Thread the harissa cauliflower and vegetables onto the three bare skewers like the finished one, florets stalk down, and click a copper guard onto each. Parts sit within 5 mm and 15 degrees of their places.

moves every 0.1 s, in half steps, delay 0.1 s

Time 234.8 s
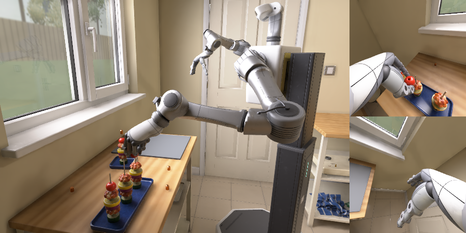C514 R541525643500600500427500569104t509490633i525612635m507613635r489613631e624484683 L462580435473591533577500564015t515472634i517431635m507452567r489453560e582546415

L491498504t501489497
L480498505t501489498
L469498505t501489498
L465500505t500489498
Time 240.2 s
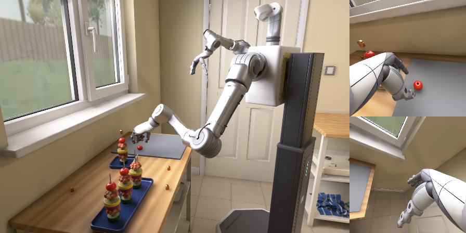C514 R540525643500600500427500569104t509490633i525612635m507613635r489613631e624484683 L449613552486591540594500534033t513484634i516416635m507453580r489456571e531584468

L503498501500502500500e498500505
hold
hold
hold
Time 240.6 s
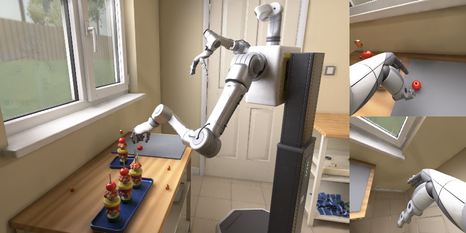C514 R541525643500600500427500569104t509490633i525612635m507613635r489613631e624484683 L449614553486591540594500533033t513484634i516416635m507453580r489456571e531584469

L499514507t500497500i500503500
L498530514t501496500i500505500
L496542520
L496540520t500497500i500505500
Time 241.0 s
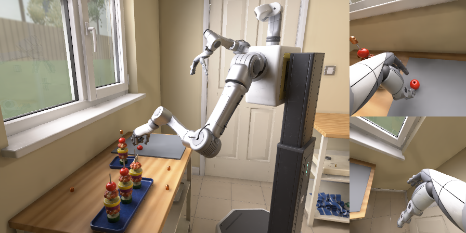C514 R541525643500600500428500569104t509490633i525612635m507613635r489613631e624484683 L448618554486591540594500533029t513481634i516419635m507453580r489456571e531585471

L496534515t500497500i500505500
L500524511t500497500i500505500
L502510505t501497500i500505500
L503502501t501496500i500505500
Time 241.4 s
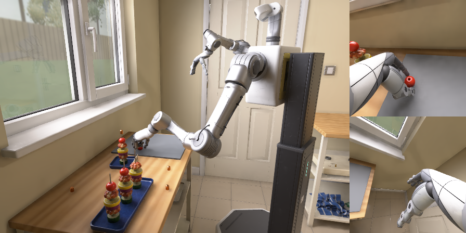C514 R540525643500600500427500569104t509490633i525612635m507613635r489613631e624484683 L447625557486591540594500533023t514478634i516424635m507453580r489456571e533588475

Li500505500
Lt501496500i500505500
Lt500499500i500502500
Lt500494499i501506498m500500499r500500499
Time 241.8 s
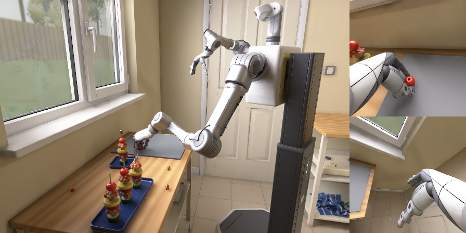C514 R541525643500600500427500569104t509490633i525612635m507613635r489613631e624484683 L447625557486591540594500533018t514475634i516428636m507453580r489456571e533588475

Lt500490498i501510497m500500496r500500497
L502496499t500489498i501510497
L502484499t501488498i501510498m500500497r500500497e488494499
L502470499t501488498m500500497r500500497e485490496
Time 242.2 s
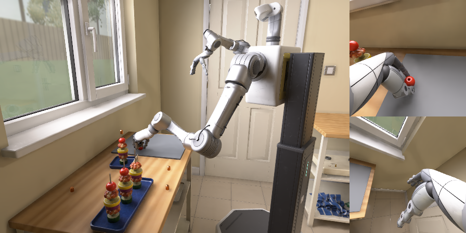C514 R541525643500600500427500569104t509490633i525612635m507613635r489613631e624484683 L447625557486591540594500533016t515474634i516430635m507453576r489456569e533588475

L504446489t501488498i502510498m500500497r500500497e484486488
L508426474t501488497i502511497m500500497r500500497e487482475
L513422446500498500500t500489497m500500497r500499497e497476453
L518428422t500489497i501511497m500500497r500499497e507470433
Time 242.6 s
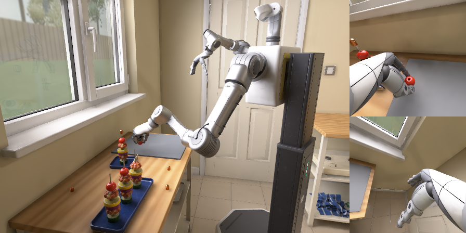C514 R540525643500600500427500569104t509490633i525612635m507613635r489613631e624484683 L448613554486591540594500533015t515473634i517430635m507452573r489456565e530585472

L521438405500498500500t500489498m500500497r500499497e518466422
L523444400500498500500t500489498m500500497e527464418
L523448400500496500500t500489497m500499497r500499498e531462418
L523450400t500489497
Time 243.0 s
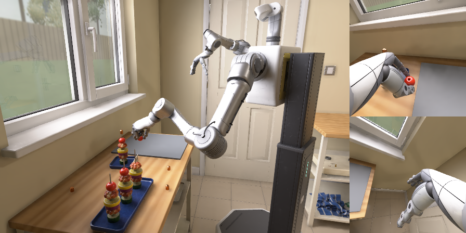C514 R541525643500600500427500569104t509490633i525612635m507613635r489613631e624484683 L452601535485591540594500535015t515473634i517431635m507452569r489455562e534579456

L523450400t500489497r500498499
L525450399500498500500t500489497
L524452397t500489498
L524456397500496500500t500489498e553448432
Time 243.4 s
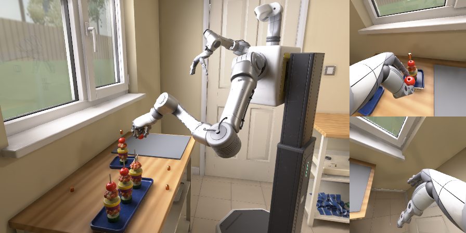C514 R540525643500600500427500569104t509490633i525612635m507613635r489613631e624484683 L456592514484590540593500537016t515473634i517431635m507451568r489453560e543570439

L523460395t500489498
L525464395497496499500t500488497
L524468393t500488497
L526472392t500488497
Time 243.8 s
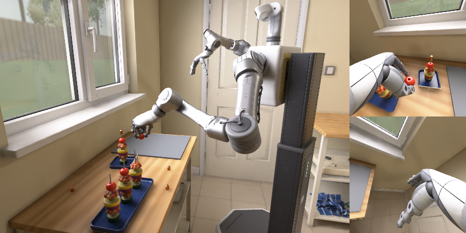C514 R541525643500600500427500569104t509490633i525612635m507613635r489613631e624484683 L460584492484591539592500538016t515473634i517431635m507451568r489453560e556560426

L527478389500496500500t500489497e578454459
L526482392t500489497e574454465
L524488397t500489497e567460474
L521492410498498501500t500489498e557466481
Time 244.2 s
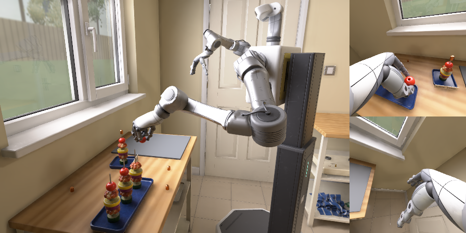C514 R541525643500600500427500569104t509490633i525612635m507613635r489613631e624484683 L465580470484591539592499540016t515473634i517431635m507451568r489453560e571550417

L516496434t500489498e541478488
L512498458t500489498e524486494
L507500481500498500500t500488497e510494498
L504498494t500488497
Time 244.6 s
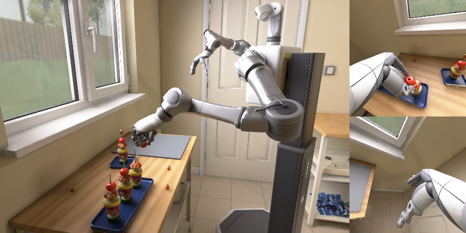C514 R541525643500600500428500569104t509490633i525612635m507613635r489613631e624484683 L467580458483591539591500541016t515473634i517431635m507451568r489453560e581544414

Lt500489497
Lt500489497
Lt500489497
Lt500489498
Lt500489498
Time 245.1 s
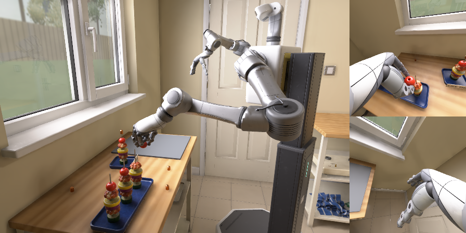C514 R540525643500600500427500569104t509490633i525612635m507613635r489613631e624484683 L467580457483591538591500541016t515473634i517431635m507451568r489453560e581544414

Lt500489498
L501498502t500488497
L495498502t500489497
L485498507t500489497
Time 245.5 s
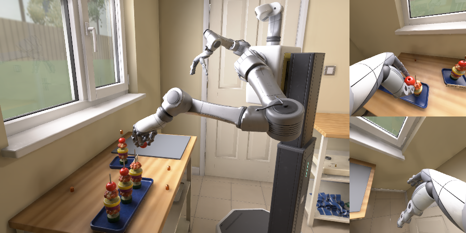C514 R541525643500600500427500569104t509490633i525612635m507613635r489613631e624484683 L467580457483591538591500541016t515473634i517431635m507451568r489453560e581544414

L474498511t500489498
L467500515t500489498
L466502513t500489498
L473502512t500488497
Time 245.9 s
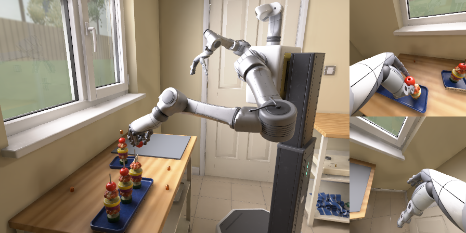C514 R541525643500600500428500569104t509490633i525612635m507613635r489613631e624484683 L462580460483591538591500541016t515473634i517431635m507451568r489453560e575545414

L485504507t500488497
L495508504t500489497
L503514501t500489497
L504520500t500489497
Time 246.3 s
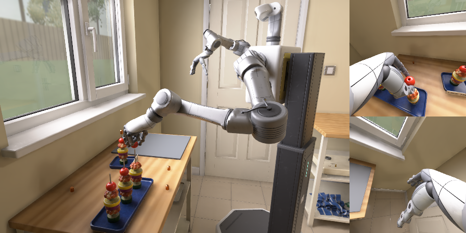C514 R540525643500600500427500569104t509490633i525612635m507613635r489613631e624484683 L457581461483591538591500541016t515473634i517431635m507451568r489453560e571547416

L502534499t500489498
L502550499t500489498
L503552501t500489498
L504546500t500488497
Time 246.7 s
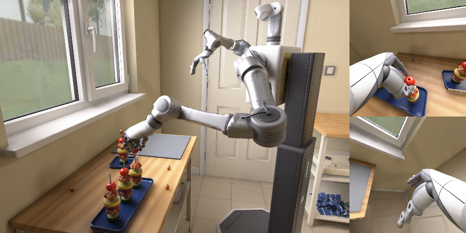C514 R541525643500600500428500569104t509490633i525612635m507613635r489613631e624484683 L457589461483591538591500541016t515473634i517431635m507451568r489453560e572551418

L503532501t500488497
L503520501t500488497
L503512501t499488497
L502508499t499489498
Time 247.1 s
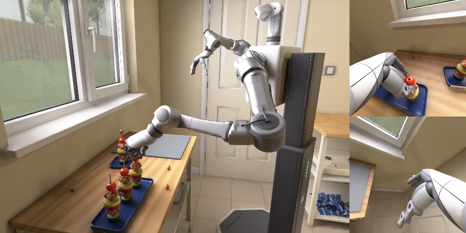C514 R541525643500600500427500569104t509490633i525612635m507613635r489613631e624484683 L458596461483591538591500541016t515473634i517431635m507451567r489453560e573556420

L502504499t499489498
Lt499489497
Lt499488497
Lt499488497
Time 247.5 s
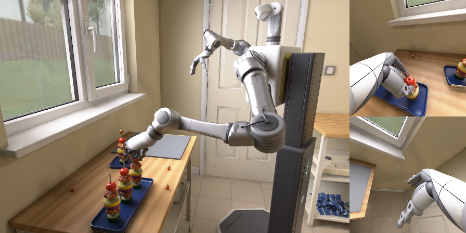C514 R540525643500600500428500569104t509490633i525612635m507613635r489613631e624484683 L457598461483591538591500541016t515473634i517431635m507451567r489453560e573557421

Lt499491498i501508498
Lt500497500i501503500
L503498501t500501500i500499500
hold
L503494501t500501500e498492495
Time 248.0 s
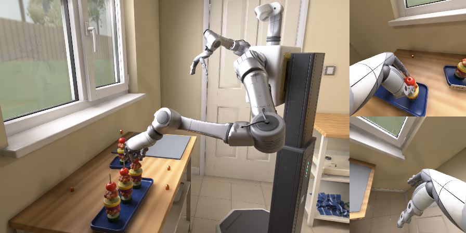C514 R541525643500600500427500569104t509490633i525612635m507613635r489613631e624484683 L457598461483591538591500541017t514474634i517430636m507451567r489453560e573557421

L502482499i500499500
L504466498t500503500i500497500
L504442498t499506500i500491500m500501504r500501503
L511422500500498500500i500491500m500501506r500503506
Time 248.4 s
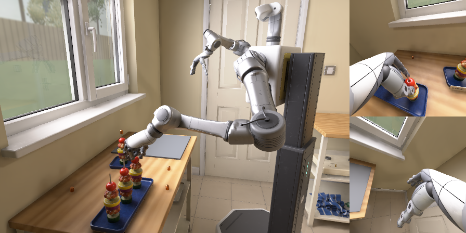C514 R540525643500600500427500569104t509490633i525612635m507613635r489613631e624484683 L457595461483591538591500541020t514476634i516428635m507451567r489453560e573554419

L531422497500492500500t500503500i500493500m500500507r500503507
L560446493500484500500m500500507r500502507
L577498490500476500500m499500506r500501505
L583546489500472500500m499501505
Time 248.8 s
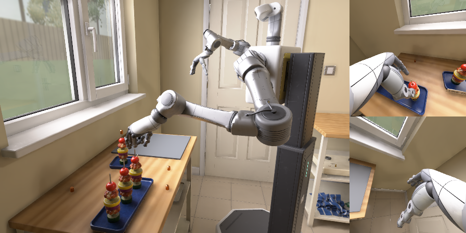C514 R540525643500600500427500569104t509490633i525612635m507613635r489613631e624484683 L463581460481591537589500546029t513481634i516419635m507452575r489456568e577549416

L581578490500474500500e588568546
L576588492500478500500m500500501r500500501e588562550
L573592491500484500500
L570592490500486500500
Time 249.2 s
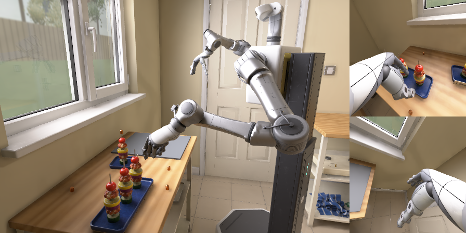C514 R541525643500600500428500569104t509490633i525612635m507613635r489613631e624484683 L478594458474591533579500562029t513481634i516418635m506453580r489457571e594561424

L564586491502488499500
L557576494502490499500
L541556495500492500500
L527538497
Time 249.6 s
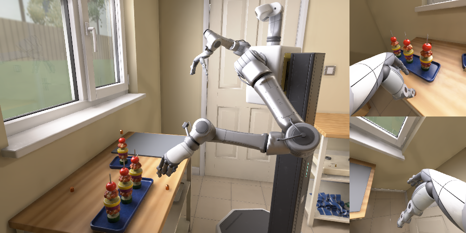C514 R541525643500600500428500569104t509490633i525612635m507613635r489613631e624484683 L491612456471590531573500568029t513481634i516418635m506453580r489457571e611570436

L513516499
hold
hold
L502498499
hold
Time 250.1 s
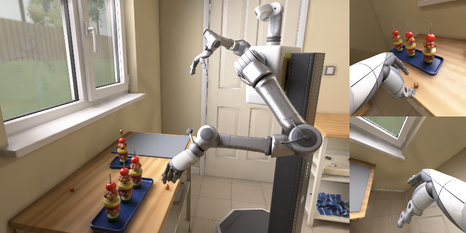C514 R541525643500600500427500569104t509490633i525612635m507613635r489613631e624484683 L494617455470591530572500570029t513481634i516418635m506453580r489457571e615572440

hold
L495516504t501497500i500503500e491508504
L492532510t501495500i500505500e486518513
L487544515e484528523
L486542513t501496500i500505500e485530524
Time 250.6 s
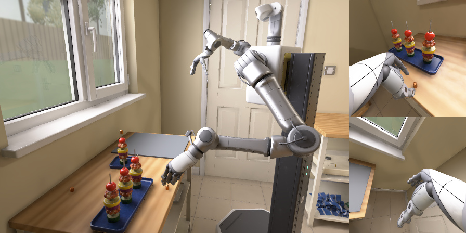C514 R541525643500600500427500569104t509490633i525612635m507613635r489613631e624484683 L493620456471591530572500570025t514478634i517421635m507453580r489457571e614573441

L490534511t501496500i500505500e487524521
L495524509i500505500e489516516
L500512504t501496500i500505500
L501504502t501496500i500505500
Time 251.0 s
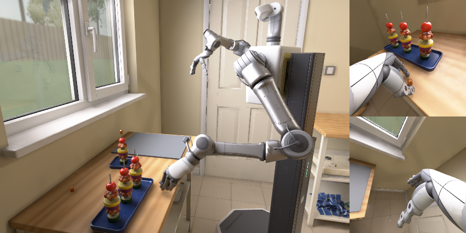C514 R540525643500600500427500569104t509490633i525612635m507613635r489613631e624484683 L491628459471591530572500570018t515474634i517426636m507453580r489457571e611578445

Li500505500
Lt501496500i500505500
Lt501496500i500505500
Lt501496500i500506500
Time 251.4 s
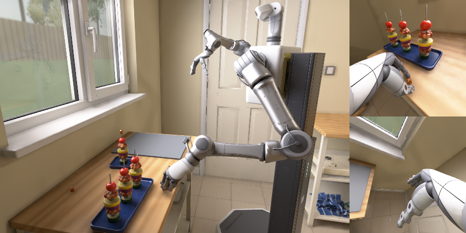C514 R541525643500600500427500569104t509490633i525612635m507613635r489613631e624484683 L491628459471591530572500570012t515471634i517432636m507453580r489457571e611578446

Lt500496500i500506500
Lt501496500i501506500
Lt501495500i501506500
Lt500498499i500503499
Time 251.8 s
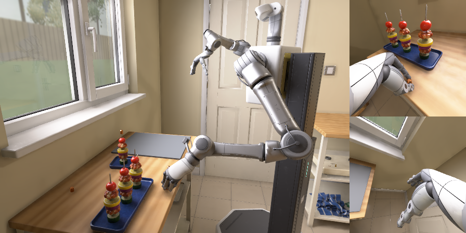C514 R541525643500600500428500569104t509490633i525612635m507613635r489613631e624484683 L491628459471591530572500570005t516467634i517438636m507453580r489457571e611578446

Lt501494498i501507497m500500499r500500499
Lt501490497i502511496m500500496r500500497
Lt501493499i501506498
L502496499t500495499i500504499m500500497r500500497
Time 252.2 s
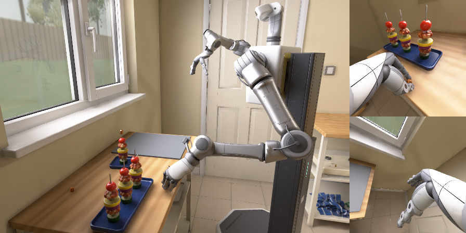C514 R541525643500600500427500569104t509490633i525612635m507613635r489613631e624484683 L491628459471591530572500570004t516466634i518440636m507453579r489457570e611578446

L502488499m500500497r500500497
L501474497m500500497r500500497
L497452493500498500500i501505498m500500497r500499498
L491432484500496500500
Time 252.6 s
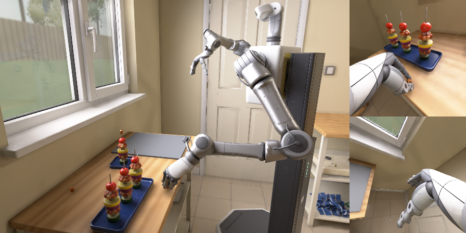C514 R541525643500600500427500569104t509490633i525612635m507613635r489613631e624484683 L490626459470591530572500570004t516466634i517440636m507453574r489457566e611578445

L476422467500492500500e467474456
L462424449500488500500e452474451
L450430437500484500500e441474452
L446436432500484500500
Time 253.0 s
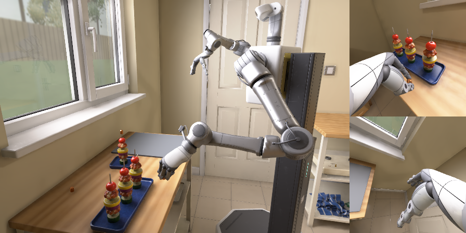C514 R541525643500600500427500569104t509490633i525612635m507613635r489613631e624484683 L486612453469591529568500574004t516466634i518440635m507453573r489456565e605573437

L445438431500484500500r500499499
L447440430498484501500
L447440430498484501500t501493498i501506498m500500499
L447440430498484501500t501494498i501505498r500500499e435470468
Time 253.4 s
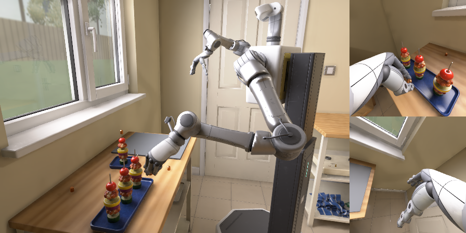C514 R540525643500600500427500569104t509490633i525612635m507613635r489613631e624484683 L474600439466591526559499581004t516466634i518440635m507453573r489455565e593568429

L447440430498484501500t501493498i501506498e434466470
L447442432498484501500t501492498i501508497m500500498r500500498e434468475
L452444436500484500500t501491498i501509497m500499497r500499498e439472481
L458452445500486500500t501490498i501510497r500499498e445474485
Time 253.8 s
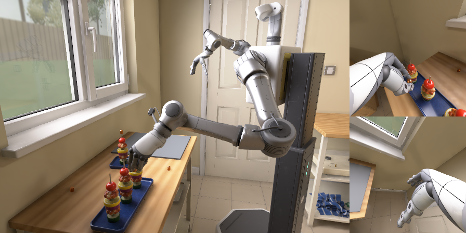C514 R540525643500600500427500569104t509490633i525612635m507613635r489613631e624484683 L462588424464591522550500587003t516466634i518440635m507452572r489455563e580561423

L469462459498490501500t501489497i502511496m500499498r500499498
L482476475498494501500t501489497
L495488489t501491498i502509497m500500499
L501494497t501495498i501505498
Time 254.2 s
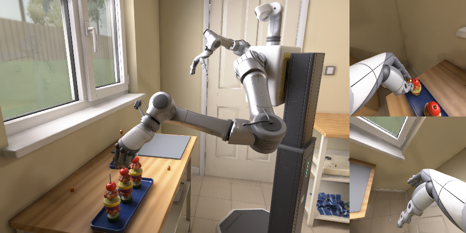C514 R540525643500600500427500569104t509490633i525612635m507613635r489613631e624484683 L454581415462591519544499590004t516465634i518440635m507451569r489454561e572557421

Lt500496499i500504499m500501501r500501501
Lm500501502r500501502
Lm500501503r500501503
hold
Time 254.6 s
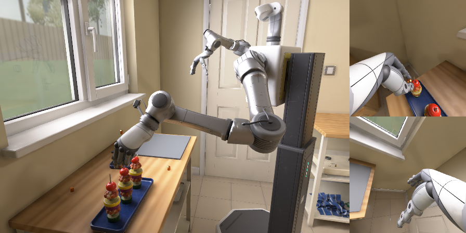C514 R541525643500600500428500569104t509490633i525612635m507613635r489613631e624484683 L454580415462591519543500590004t516466634i517439636m507452569r489454561e571557421

hold
L497498497
L489500494
L479500492
